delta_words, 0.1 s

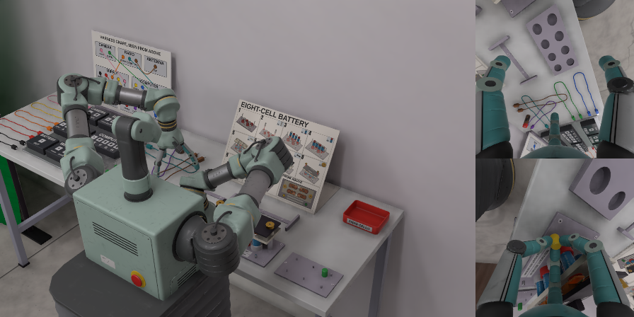R -115 1231 1446, 20 95 25, 55 -32 77, 12, tips 0 -13 145, 14 9 145, -11 7 146. L -248 1073 1607, 1 100 0, -55 0 -83, 142, tips 0 82 146, 71 -41 147, -71 -41 147. Base. Camera 1263, -1 55 84, 100 3 0

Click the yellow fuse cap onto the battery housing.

R down 7 tipaway 0 close 12t500513494i480489488m521489487 L right 0t500500500i500500500m500500500 B500500500
